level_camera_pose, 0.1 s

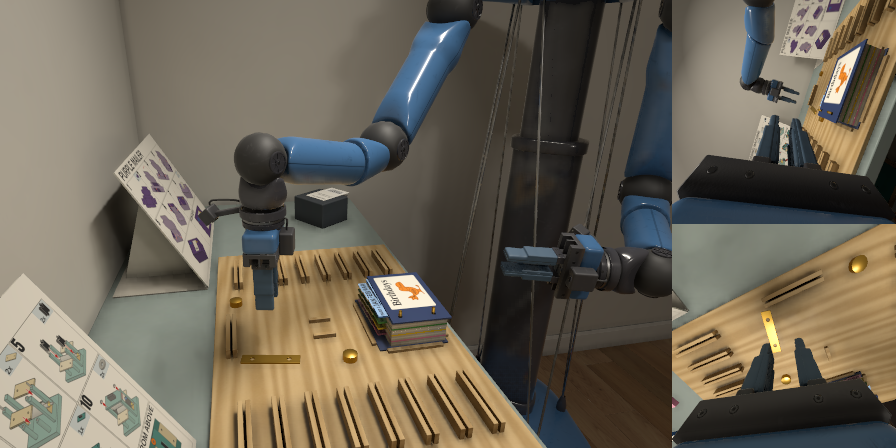R -106 374 650, 0 100 -1, 2 1 100, 31. L 285 317 667, -100 -3 8, -2 99 12, 16. Base. Camera 489, 0 36 93, 100 -1 0
R473594413500600499502501600031 L571579417400497508498599512016 B500500500

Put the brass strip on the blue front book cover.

R474594411500600500502500600031 L572580416400496508497599513016 B518516500
